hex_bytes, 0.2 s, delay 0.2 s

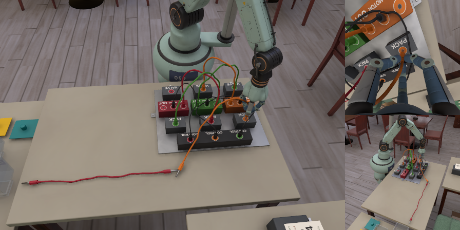R 320 776 690, 0 100 0, 60 0 -80, 9, tips 0 -12 147, 11 6 147, -12 7 146. Base. Camera 884, 1 76 65, 100 -1 0

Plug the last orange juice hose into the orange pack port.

804803829800800800FFF8008217DF7D17E07D38327D87D3800800800
